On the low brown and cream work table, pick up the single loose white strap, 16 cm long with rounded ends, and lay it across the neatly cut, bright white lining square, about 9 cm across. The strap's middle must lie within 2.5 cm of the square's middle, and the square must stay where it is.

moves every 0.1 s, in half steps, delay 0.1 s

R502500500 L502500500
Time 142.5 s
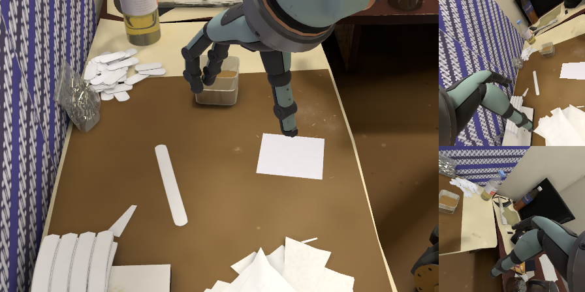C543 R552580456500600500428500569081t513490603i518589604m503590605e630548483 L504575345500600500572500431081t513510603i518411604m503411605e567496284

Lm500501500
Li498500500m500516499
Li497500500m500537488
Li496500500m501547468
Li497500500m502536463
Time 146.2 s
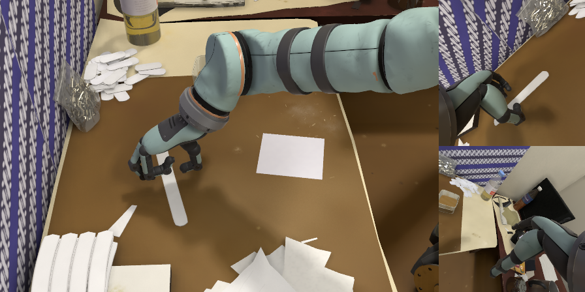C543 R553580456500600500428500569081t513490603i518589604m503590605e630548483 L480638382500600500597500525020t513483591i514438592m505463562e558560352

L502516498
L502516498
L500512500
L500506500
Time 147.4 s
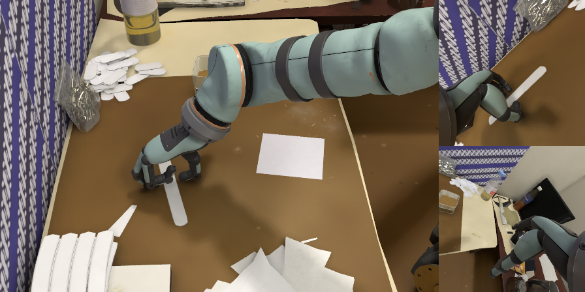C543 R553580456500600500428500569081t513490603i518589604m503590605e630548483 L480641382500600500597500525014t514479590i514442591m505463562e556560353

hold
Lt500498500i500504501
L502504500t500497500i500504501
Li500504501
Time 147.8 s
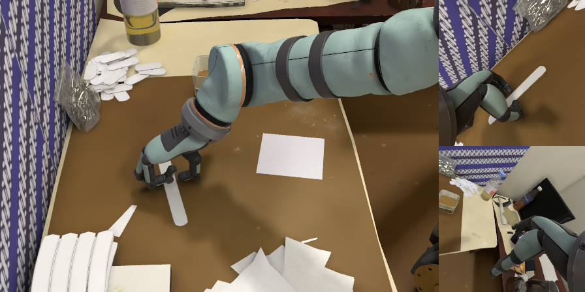C543 R553580456500600500428500569081t513490603i518589604m503590605e630548483 L480641382500600500597500525010t514477590i515446591m505463562e556560353

Lt500497500i500505500
Lt500497500
Lt500497500i500505500
Lt501496500
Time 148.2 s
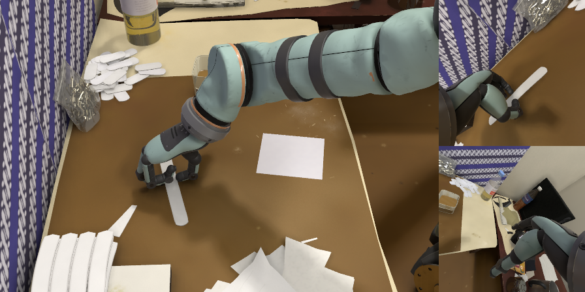C543 R553580456500600500428500569081t513490603i518589604m503590605e630548483 L480641382500600500597500525006t514475591i515449591m505463562e556560353

L502506500i501505500
Li501505500
Lt501496500i501505500
Lt500495500i500505500
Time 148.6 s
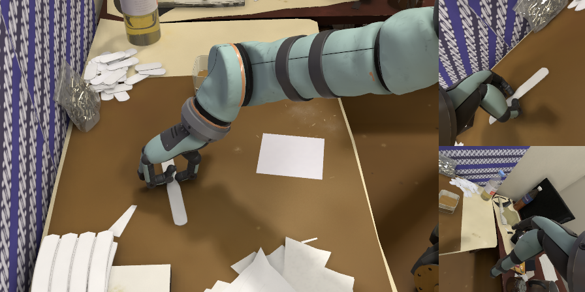C543 R553580456500600500428500569081t513490603i518589604m503590605e630548483 L480641382500600500597500525004t514474591i516452592m505463562e556560353

Li500505499
Lt500497498i500503498
L502506498t501495497i501505497m500500497
L502498498e498498494
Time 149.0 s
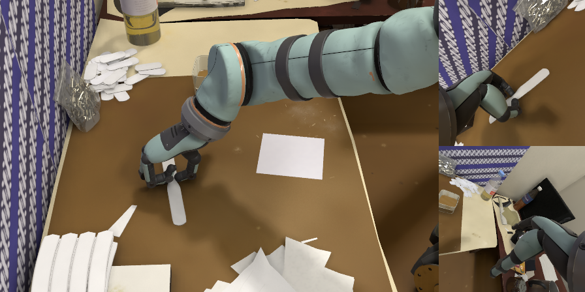C543 R553580456500600500428500569081t513490603i518589604m503590605e630548483 L480641382500600500597500525002t514473591i516453591m505463562e556560353

L502486500t501496498e502500488
L502474500i501504499m500500497
L502468498
L500462500t501496499m500500497
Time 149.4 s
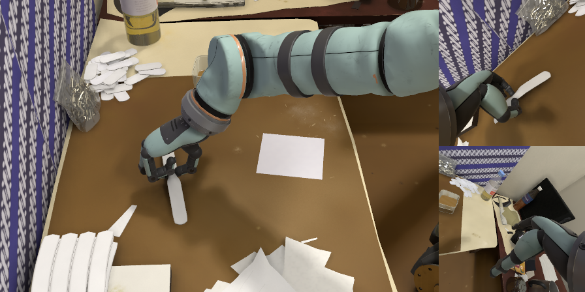C543 R552580456500600500428500569081t513490603i518589604m503590605e629548483 L480637382500600500597500525002t514473590i516454592m505463558e558560351

L500462500
L500476500
hold
hold
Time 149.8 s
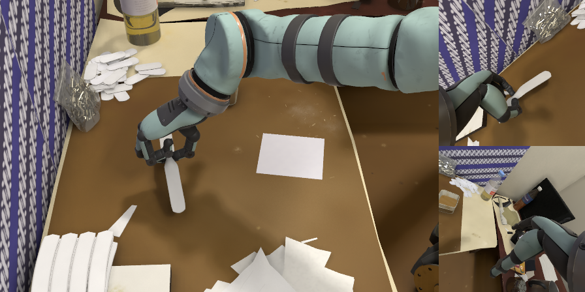C543 R552580456500600500428500569081t513490603i518589604m503590605e629548483 L480630382500600500597500525002t514473591i516454592m505463556e560560349

hold
hold
hold
hold
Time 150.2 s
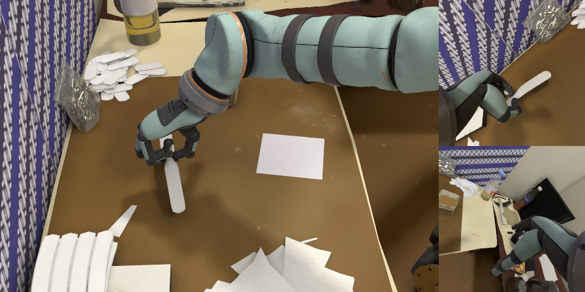C543 R552580456500600500428500569081t513490603i518589604m503590605e629548483 L480631382500600500597500525002t514473591i516454592m505463556e560560349

L502502500
hold
hold
hold
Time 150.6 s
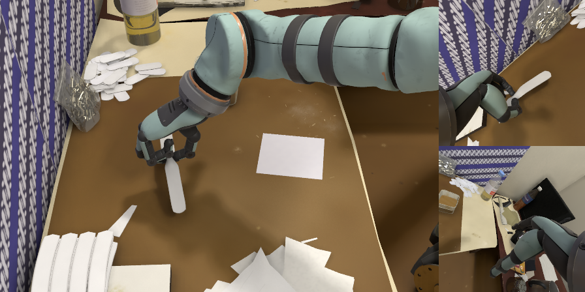C543 R552580456500600500428500569081t513490603i518589604m503590605e629548483 L480631382500600500597500525002t514473591i516454592m505463556e560560349

L516486504500508500500
L534472508500516500500
L554470514500518500500
L568472518500518500500
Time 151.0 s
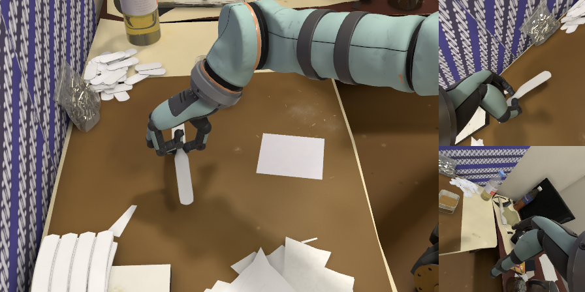C543 R552580456500600500428500569081t513490603i518589604m503590605e629548483 L485627383500600500598500518002t514473591i516454592m505463556e564560346

L580478522500518500500e556496470
L586486524500518500500e544492462
L588498526500520500500e536490462
L588510524500520500500e538490472
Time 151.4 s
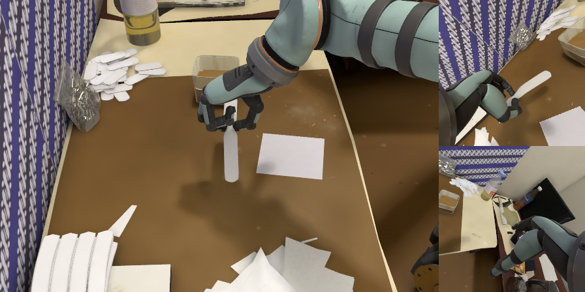C543 R553580456500600500428500569081t513490603i518589604m503590605e630548483 L503622388499600499600501504002t514473591i516454592m505463556e575559338

L584522522502518500500e536492482
L576532520502518498500e528494488
L556538516500520498500e512496490
L536542510500518500500e496498494
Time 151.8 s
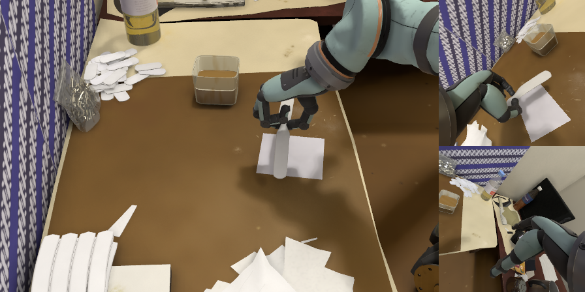C543 R553580456500600500428500569081t513490603i518589604m503590605e630548483 L520627393500600500599500489002t514473591i516454592m505463556e583558334

L518544504500510500500
L506542500
L500536500
L500528500
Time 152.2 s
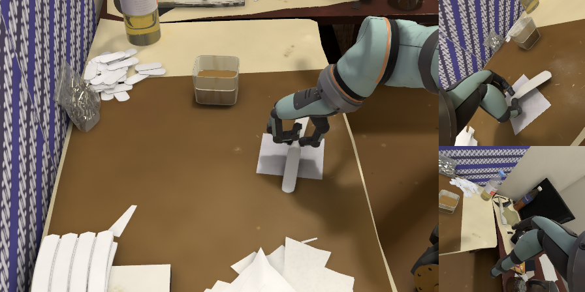C543 R552580456500600500428500569081t513490603i518589604m503590605e630548483 L523637394500600499599500483002t514473591i516454592m505463556e582558335

L500518500
L500510500
L500506498
hold
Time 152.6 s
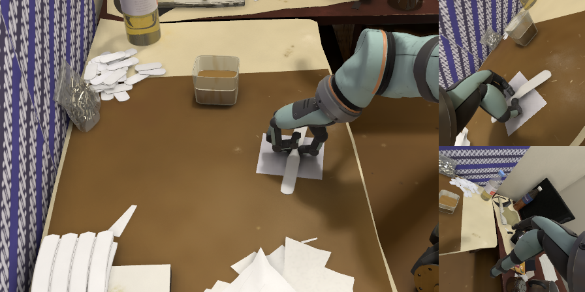C543 R552580456500600500428500569081t513490603i518589604m503590605e630548483 L523640394500600500599500483002t515473591i516454592m505463556e581559336

hold
hold
Lt500497498i500502498m500500501
L500500500t500502500i499495499m500500503
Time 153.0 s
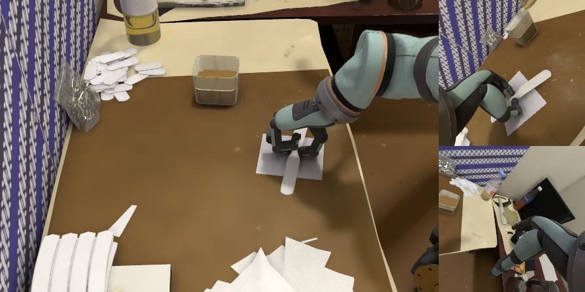C543 R553580456500600500428500569081t513490603i518589604m503590605e630548483 L523640394500600500599500483002t515473591i516454592m505463556e581559336

Lt499508500i498487500m500500505
Lt499510500i498486499m500500505
Lt499509500i498489499m500501503
Lt500504499i499495499m500500502
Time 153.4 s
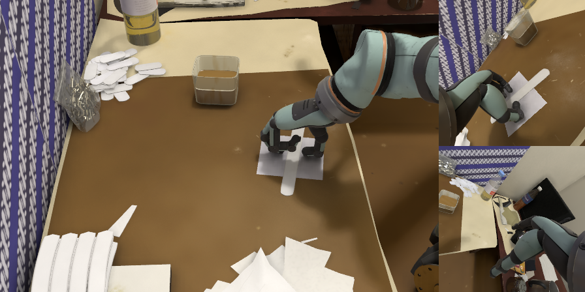C543 R552580456500600500428500569081t513490603i518589604m503590605e630548483 L523640394500600500599500483016t514481591i514441592m505463561e581559336

hold
hold
hold
L502498500
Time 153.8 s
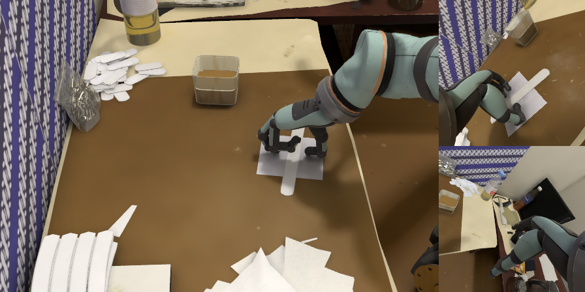C543 R552580456500600500428500569081t513490603i518589604m503590605e630548483 L523640394500600500599500483020t514483590i514438591m505463563e581559336

L502494500
L500490500
L500478500
L500464498
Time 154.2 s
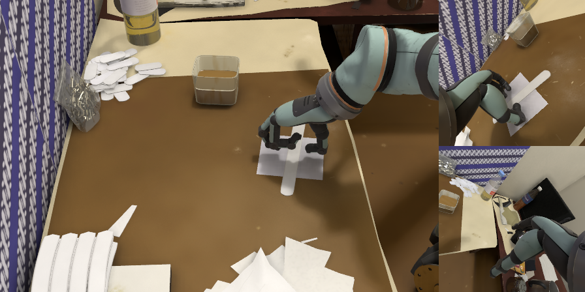C543 R552580456500600500428500569081t513490603i518589604m503590605e630548483 L523637394500600500599500483020t514483590i514438591m505463563e582558335

L502448494e508490474
L504432486
L504424478
L506426468
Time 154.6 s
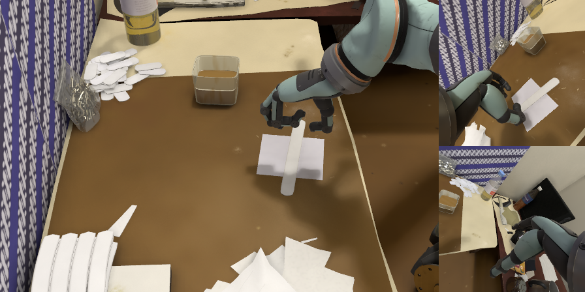C543 R552580456500600500428500569081t513490603i518589604m503590605e630548483 L524625392500600500599500483020t514483590i514438591m505463563e584556330

L508438464
L506454464e510476460
L506472472
L504490486
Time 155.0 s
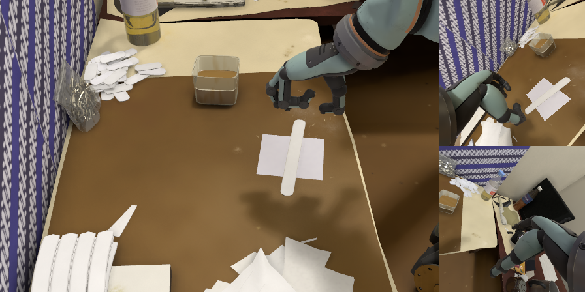C543 R552580456500600500428500569081t513490603i518589604m503590605e630548483 L525612385500600500599500483020t514483590i514438591m505463563e589551321

hold
hold
L500500500
hold
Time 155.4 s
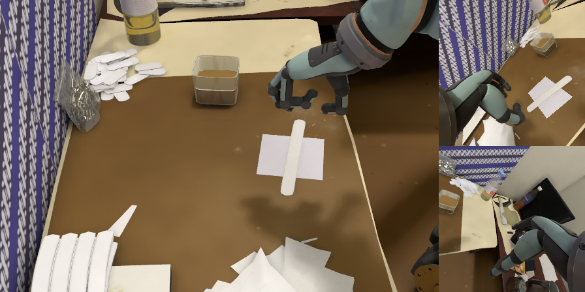C543 R552580456500600500428500569081t513490603i518589604m503590605e630548483 L525611384500600499599500483020t514483590i514438591m505463563e589550320

hold
hold
hold
hold
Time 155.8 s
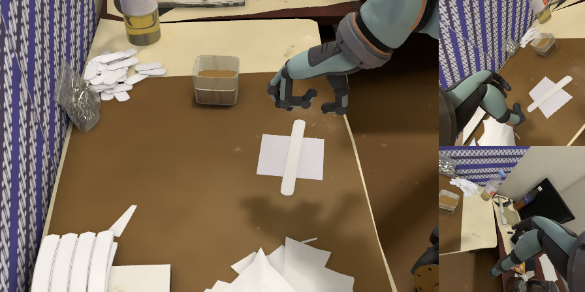C543 R552580456500600500428500569081t513490603i518589604m503590605e630548483 L525611384500600499599500483020t514483590i514438591m505463563e589550320

hold
hold
hold
hold
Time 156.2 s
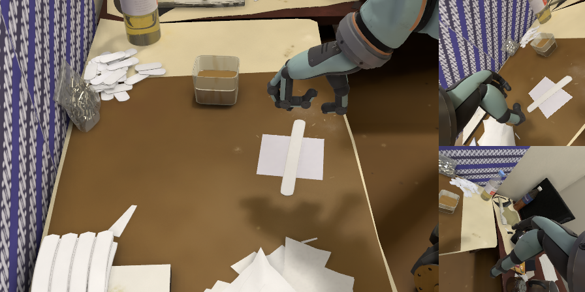C543 R552580456500600500428500569081t513490603i518589604m503590605e630548483 L525611384500600500599500483020t514483590i514438591m505463563e589550320

hold
hold
hold
hold
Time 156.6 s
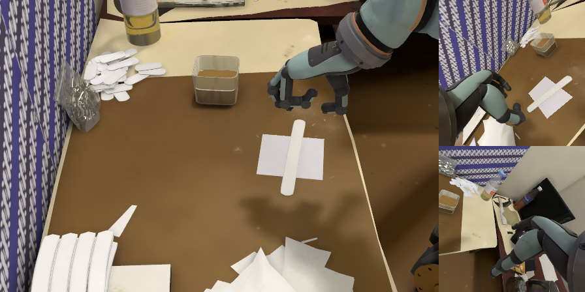C543 R552580456500600500428500569081t513490603i518589604m503590605e630548483 L525611384500600500599500483020t514483590i514438591m505463563e589550320

done
